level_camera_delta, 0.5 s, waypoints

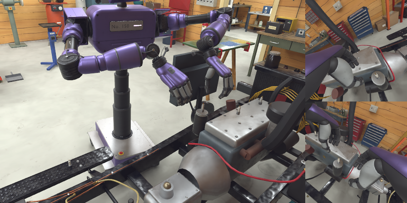R 204 659 1311, 22 95 22, 74 -1 -68, 66, tips 26 36 218, 37 128 220, 7 128 219, -22 129 212, -48 132 191. L 447 667 1394, -5 99 -9, -77 2 63, 66, tips 26 -36 218, 37 -128 219, 7 -128 219, -22 -129 213, -48 -132 191. Camera 1677, 2 47 88, 100 -5 0

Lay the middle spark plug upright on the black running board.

R604501526499493498501t500499500i500499500m500500500l500500500 L598487548488516510501t500500500i500500500m500501500r500500500l500500500
